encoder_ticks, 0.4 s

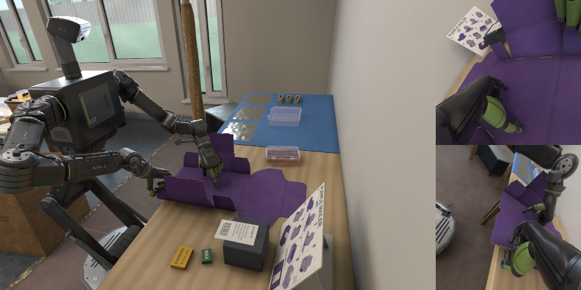R joints 82 53 -107 117 75 -37 -9, 395 -125 43, 7 -7 -100, 28 96 -5, 5, tips 18 32 104, 19 61 105, 6 43 72, -10 40 64, -21 39 58. L joints 38 17 -41 88 38 -69 -2, 534 39 16, 0 0 -100, -74 67 0, 59, tips 15 4 125, 15 -97 125, 6 -44 74, -10 -40 66, -22 -39 60. Torso joints 416. Base. Camera 904 -820 658, -31 83 -46, 95 31 -8
2987,2653,825,3376,2906,1630,1942,5,18,32,104,19,61,105,6,43,72,-10,40,64,-21,39,58,2482,2236,1580,3044,2486,1258,2022,59,15,4,125,15,-97,125,6,-44,74,-10,-40,66,-22,-39,60,416,0,0,2048

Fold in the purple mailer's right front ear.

2987,2652,826,3374,2910,1629,1939,8,18,27,106,19,57,108,6,43,74,-10,40,66,-22,39,59,2468,2237,1575,3029,2481,1278,2013,44,15,-5,126,15,-99,125,6,-44,73,-10,-40,65,-22,-39,60,415,0,0,2048
